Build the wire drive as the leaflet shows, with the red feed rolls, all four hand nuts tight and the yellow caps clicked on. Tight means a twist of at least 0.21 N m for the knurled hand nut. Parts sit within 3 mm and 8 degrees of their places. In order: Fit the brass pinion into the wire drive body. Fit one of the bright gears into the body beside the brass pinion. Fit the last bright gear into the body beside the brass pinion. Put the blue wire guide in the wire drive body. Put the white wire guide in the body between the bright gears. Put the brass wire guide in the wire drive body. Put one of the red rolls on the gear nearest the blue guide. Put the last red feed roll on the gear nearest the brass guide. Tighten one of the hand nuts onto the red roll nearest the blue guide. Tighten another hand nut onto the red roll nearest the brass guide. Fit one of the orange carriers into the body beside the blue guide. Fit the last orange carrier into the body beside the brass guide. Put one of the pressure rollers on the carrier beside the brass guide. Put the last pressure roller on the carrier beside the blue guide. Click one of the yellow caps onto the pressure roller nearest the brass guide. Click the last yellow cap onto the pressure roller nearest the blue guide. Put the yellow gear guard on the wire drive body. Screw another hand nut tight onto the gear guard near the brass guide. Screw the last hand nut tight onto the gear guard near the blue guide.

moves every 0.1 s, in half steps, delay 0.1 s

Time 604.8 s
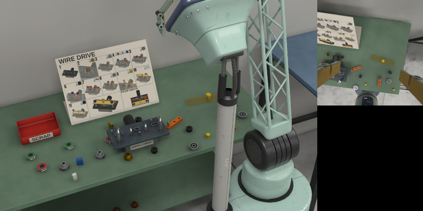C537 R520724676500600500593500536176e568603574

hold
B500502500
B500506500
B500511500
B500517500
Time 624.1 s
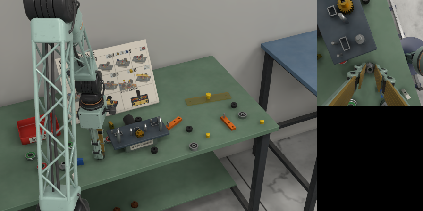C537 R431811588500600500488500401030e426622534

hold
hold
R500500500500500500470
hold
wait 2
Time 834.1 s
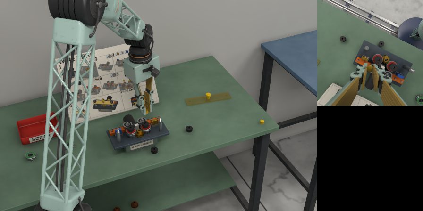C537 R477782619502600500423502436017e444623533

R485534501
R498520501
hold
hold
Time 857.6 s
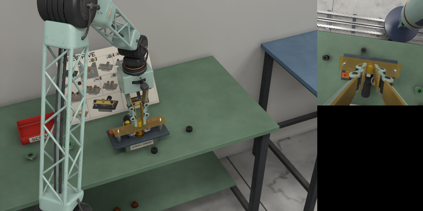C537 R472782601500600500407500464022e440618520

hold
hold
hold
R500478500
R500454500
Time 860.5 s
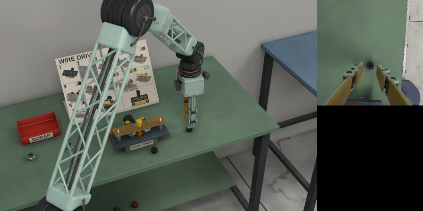C537 R524803625500600500526500403044e474641551

R500522500500500500494
R500542500500498500500
R502546499
R500532500
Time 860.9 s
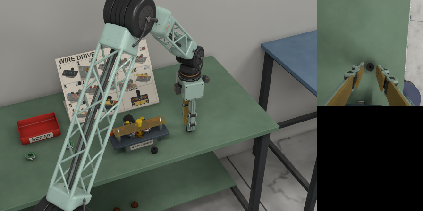C537 R524809625499600499527500404038e476643553

R500518500
hold
hold
hold
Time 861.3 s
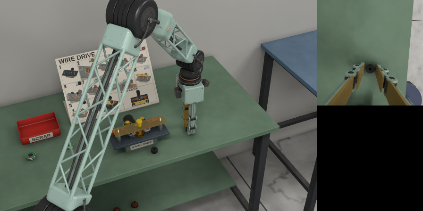C537 R524813625500600500527500404038e477646555

R500500500500500500462
R500500500
hold
hold
hold
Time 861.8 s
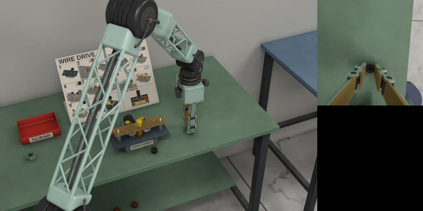C537 R524813625500600500527500404027e477645555

hold
hold
hold
R500480500
R500456500
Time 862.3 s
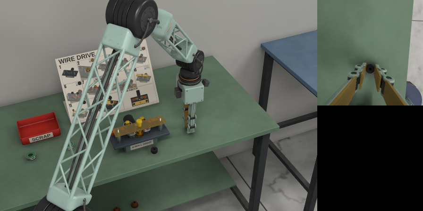C537 R524812625500600500527500404027e477645555

R497428499500492500500
R495416497500480500500
R485410492498464501500
R475420487498448501500
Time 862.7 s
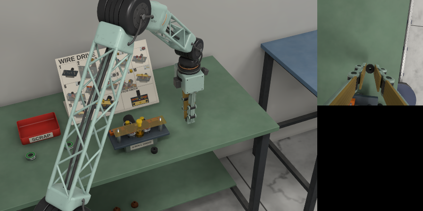C537 R523796624500600501536501407027e473639548

R460430481498440501500
R448436475498440501500
R440446471498442501500
R435454467497442503500
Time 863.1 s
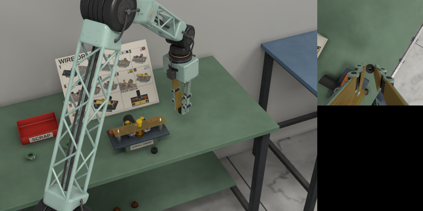C537 R514781620501600501572500431027e463630538

R430466466497440503500
R429476464497442503500
R437492468497448503500
R447506473497458503500
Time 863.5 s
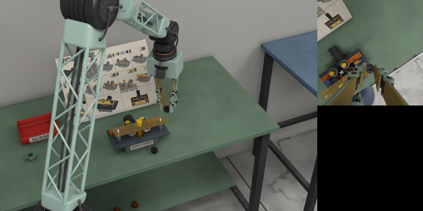C537 R499775613502600501595499468027e452623528

R467518483497474503500
R485524492
R498518501499498503500
R502508499
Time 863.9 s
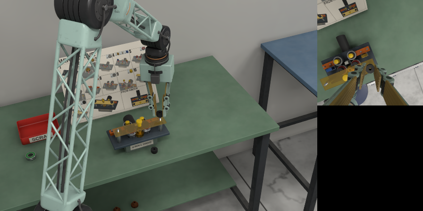C537 R493779609501600500599499484027e449622526

hold
R500500500502500499500
hold
hold
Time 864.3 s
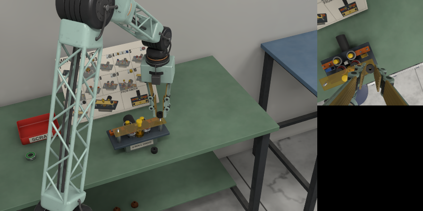C537 R493779609500600500599500484027e450622527

hold
R500502500
R500506500
R500510500
R500512500
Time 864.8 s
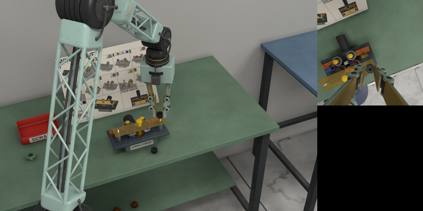C537 R493779609500600500599500484027e450622527

R500512500
R500510500
R500506500
hold
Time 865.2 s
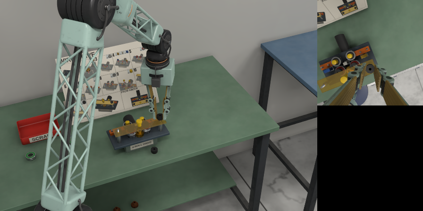C537 R493782609500600500599500484027e451623528

hold
R500504500500532500500
R500504500500564500500
R500504500500578500500
R500504500500578500500
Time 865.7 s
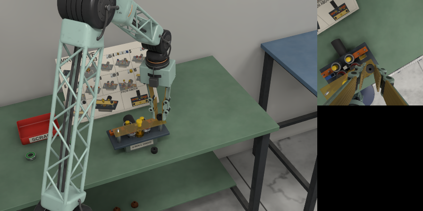C537 R493782609500600500593500462027e451623528

R500504500500578500500
R500504500500578500500
R500504500500578500500
R500504500500578500500
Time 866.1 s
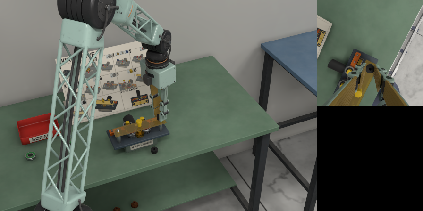C537 R493782609500600500556500417027e451623528

R500504500500580500500
R500504500500580500500
R500504500500578500500
R500504500500578500500
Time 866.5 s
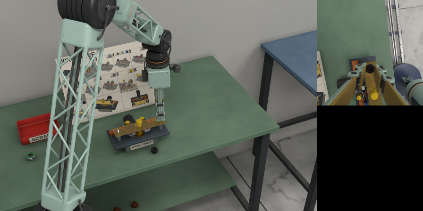C537 R493782609500600500501500400027e451623529

R500504500500578500500
R500504500500578500500
R500504500500578500500
R500504500500578500500
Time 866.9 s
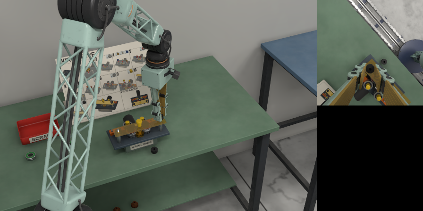C537 R493782609500600500445500416027e451623529

R500504500500578500500
R500504500500578500500
R500504500500580500500
R500504500500578500500
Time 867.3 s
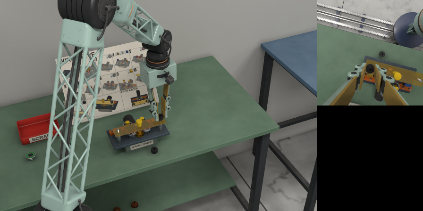C537 R493782609500600500408500460027e451623529

R500504500500578500500
R500504500500574500500
R500504500500546500500
R500504500500516500500
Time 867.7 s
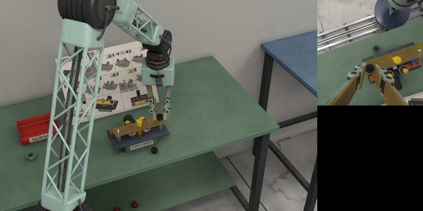C537 R493782609500600500401500516027e451623529

hold
hold
R500500500
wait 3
R500500500500500500515
R500500500500500500509
hold
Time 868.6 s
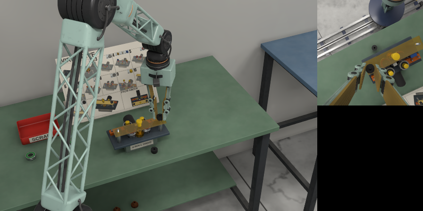C537 R493782609500600500403500523027e451623528

hold
R500500500500488500500
R500502500500456500500
R500504500500428500500
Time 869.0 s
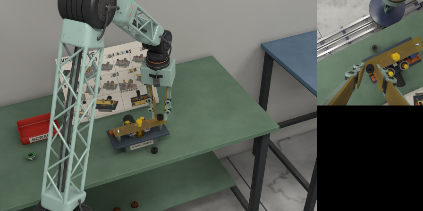C537 R493782609500600500402500520036e451623528

R500502500500416500500
R500500500500416500500
R500500500500418500500
R500500500500418500500
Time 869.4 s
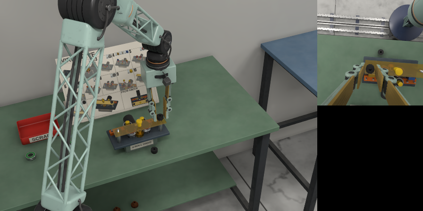C537 R493782609500600500407500463036e451623529

R500500500500416500500
R500500500500418500500
R500500500500418500500
R500500500500416500500
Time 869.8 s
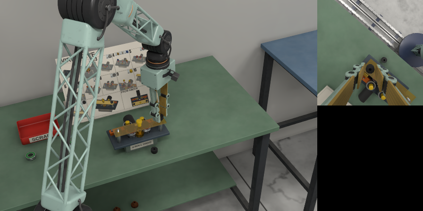C537 R493782609500600500447500415036e451623529

R500500500500416500500
R500500500500418500500
R500500500500418500500
R500500500500418500500
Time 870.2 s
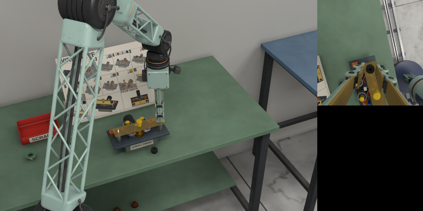C537 R493782609500600500507500400036e451623529

R500500500500418500500
R500500500500418500500
R500500500500418500500
R500500500500418500500
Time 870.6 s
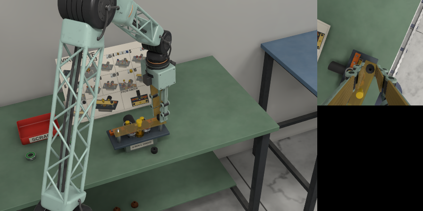C537 R493782609500600500564500423036e451623529

R500500500500416500500
R500500500500416500500
R500500500500418500500
R500500500500418500500
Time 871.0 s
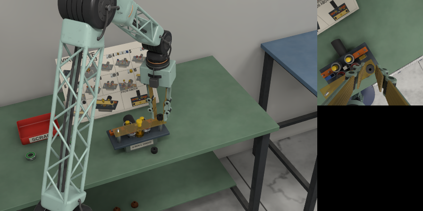C537 R493782609500600500597500476036e451623529

R500500500500418500500
R500500500500418500500
R500500500500418500500
R500500500500418500500
